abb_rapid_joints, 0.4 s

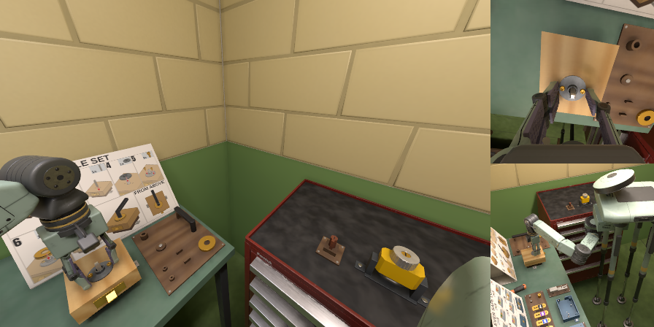R joints -73 107 69 111 66 102 112, 632 94 91, 0 0 -100, 41 -91 0, 48. Torso joints 618. Base. Camera 232 -52 475, 75 -51 -42, -57 -82 0
MoveAbsJ [-72.7,107.3,69.4,111.4,66.0,101.6,111.6], vmax, fine, tool0;
g_MoveTo 47.6;
Set_torso [618.4];
Set_base [0.0,0.0,0.0];

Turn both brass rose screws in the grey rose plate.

MoveAbsJ [-73.6,112.1,72.6,110.9,63.0,97.4,81.0], vmax, fine, tool0;
g_MoveTo 30.4;
Set_base [0.1,0.0,0.0];
